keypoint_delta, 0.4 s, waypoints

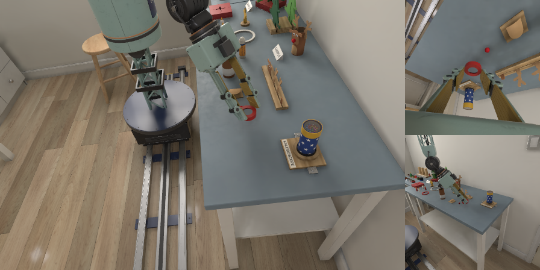R 60 561 579, 41 83 -37, 70 -2 72, 53. Base. Camera 628, -10 75 65, 99 14 0

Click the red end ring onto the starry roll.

R547428432550487513520482514 B500500500
